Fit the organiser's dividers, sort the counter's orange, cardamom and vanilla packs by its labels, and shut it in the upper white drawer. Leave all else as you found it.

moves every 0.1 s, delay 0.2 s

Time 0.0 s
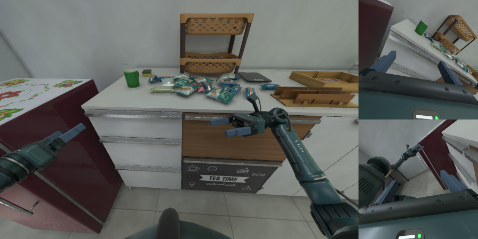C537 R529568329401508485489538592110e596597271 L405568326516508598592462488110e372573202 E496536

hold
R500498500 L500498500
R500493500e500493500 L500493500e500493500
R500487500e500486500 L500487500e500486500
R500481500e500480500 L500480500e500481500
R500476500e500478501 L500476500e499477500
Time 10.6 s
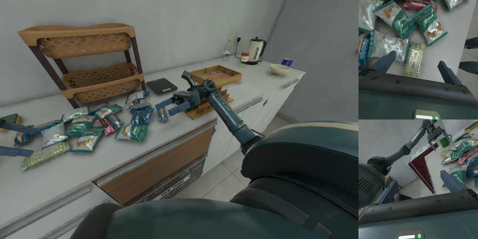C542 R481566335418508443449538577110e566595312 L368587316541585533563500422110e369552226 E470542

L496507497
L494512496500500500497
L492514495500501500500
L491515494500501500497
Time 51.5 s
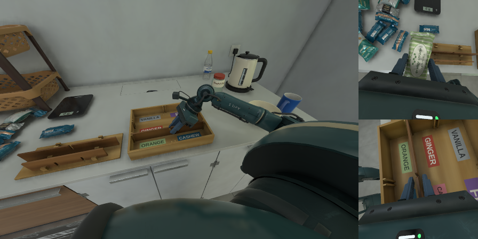C542 R487597342438577486476499597022e586574318 L347560290495581558600500508052e367543190 E470542

R459488489
R446496486
R443498485500500500503
R442498485
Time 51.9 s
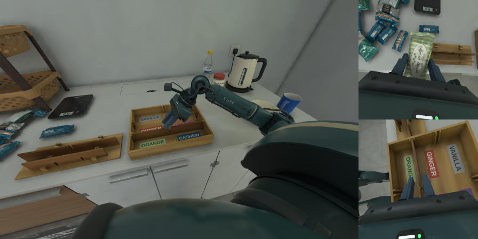C542 R478590339438577485476499597022e577575323 L347560290495581558600500508052e367543190 E470542

R442498485
R442498485
R443498485
R443498485e445500498
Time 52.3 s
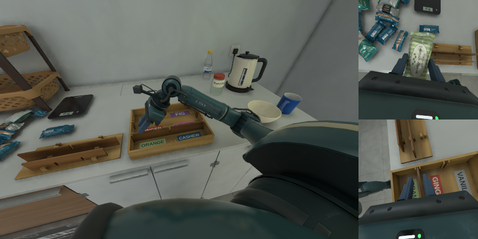C542 R450589333438577485476500597025e548579329 L347560290495581558600500508052e367543190 E470542

R442499485
R442499485
R443498485500500501503
R444498486
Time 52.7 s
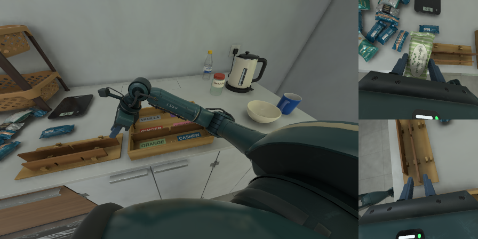C542 R426588326438577485476500597025e524577328 L347561290495581558600500508052e367543190 E470542

R446499487
R454499489
R465499491
R479499495
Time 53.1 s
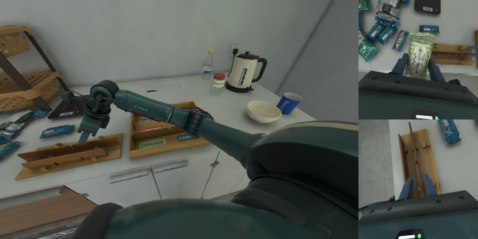C542 R402588320438577485476500597028e505571322 L347561290495581558600500508052e367543190 E470542

hold
hold
hold
hold
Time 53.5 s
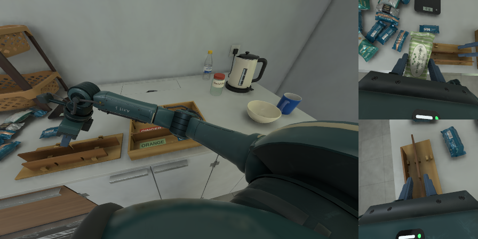C542 R395587318438577485476500597028e500569320 L347561290495581558600500508052e367543190 E470542

hold
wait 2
R500507500
R500514500
R500521500
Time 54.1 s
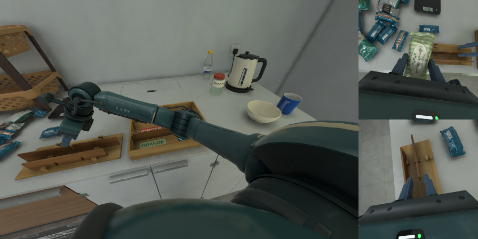C542 R395587319437576485476500597028e500570320 L347561290495581558600500508052e367543190 E470542

R500524500
R500523500e502513494
R500517500
R500509499
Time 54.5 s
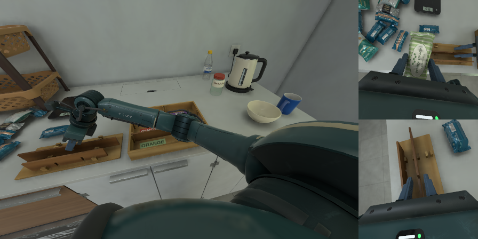C542 R395595318437576485476500597028e501573319 L347561290495581558600500508052e367543190 E470542

R500503500
hold
R500500500500501500472
hold
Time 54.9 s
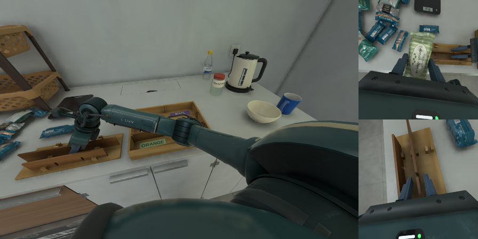C542 R395600319437576485476499597028e502576318 L347561290495581558600500508052e367543190 E470542

hold
hold
hold
hold
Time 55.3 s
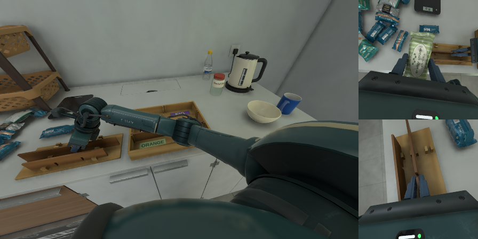C542 R395600318437576486477499597006e502576318 L347561290495581558600500508052e367543190 E470542

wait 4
R500491500
R500481500
R500470500
R501466501
